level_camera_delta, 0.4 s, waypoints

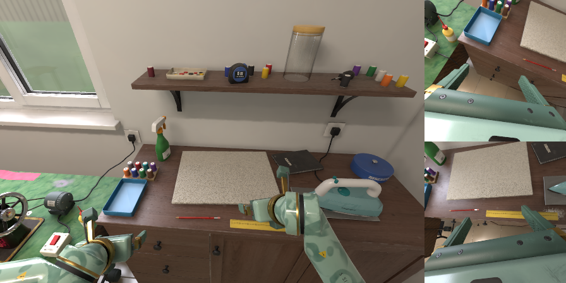R 144 480 347, -12 75 64, 99 1 17, 110. L -252 527 273, -8 74 67, 99 1 12, 110. Base. Head 5 36. Camera 1473, 0 59 81, 100 0 0

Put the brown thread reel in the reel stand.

done
